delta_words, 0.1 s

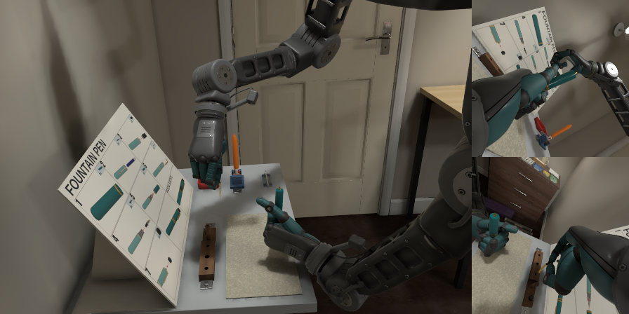R -66 409 700, -1 100 1, -20 0 -98, 0, tips 17 35 106, 19 55 108, 7 45 64, -10 42 57. L 59 459 708, -13 -31 94, 98 11 17, 0, tips 65 -96 79, 23 -46 57, 5 -44 52, -12 -42 47. Base. Camera 559, -2 44 90, 100 6 0

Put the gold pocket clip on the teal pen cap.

R right 21 up 36 near 10 ccw 5 tipright 1t500503499i500496498m500500501r500499501 L right 0t499501500i500497499m500496500r500497499 B500500500
